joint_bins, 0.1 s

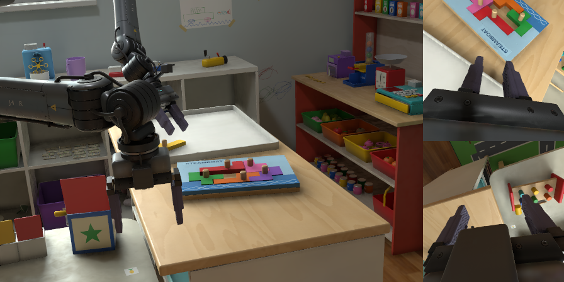R joints 29 -6 -6 63 6 -92 57, 590 -155 96, 1 5 -100, -83 -56 -3, 94. L joints 24 80 -94 113 27 -14 -119, 363 344 100, 71 -29 -65, -38 -93 0, 36. Torso joints 536. Base. Camera 1104 -900 522, -43 85 -31, 90 44 -5

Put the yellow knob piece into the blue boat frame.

128 128 128 128 128 128 128 255 126 135 126 123 124 147 122 96 128 128 128 128
